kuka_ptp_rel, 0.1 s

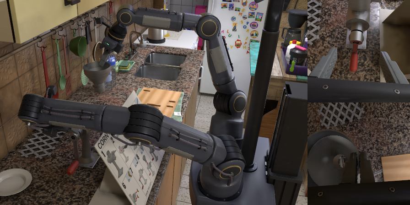R joints -43 31 -29 61 -10 71 21, 589 -92 371, 45 4 -89, -5 -100 -7, 4. L joints 25 46 32 47 2 92 -91, 597 236 249, 1 -70 -71, -100 -1 0, 70. Torso joints 550. Base. Camera 84 1092 853, 21 -86 -46, -97 -25 3

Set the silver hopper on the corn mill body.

R: PTP_REL {A1 -1.40, A2 1.57, A3 0.03, A4 -0.86, A5 -0.47, A6 -0.84, A7 2.31}
R: GRIP(0.0)
L: PTP_REL {A1 0.03, A2 -0.14, A3 0.01, A4 -0.82, A5 0.05, A6 0.96, A7 0.07}
